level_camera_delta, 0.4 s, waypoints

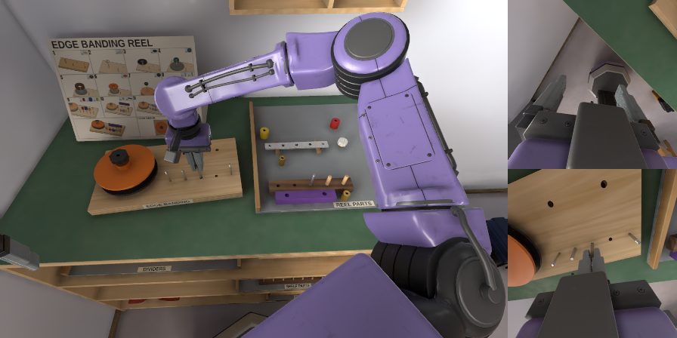R -149 495 400, 0 100 0, 100 0 4, 7. L -433 431 104, 0 100 0, 85 0 52, 94. Base. Head -31 52. Camera 1382, 0 79 61, 100 0 0

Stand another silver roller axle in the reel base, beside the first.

R500512500500501500493 L500501501 B500500500 E499500
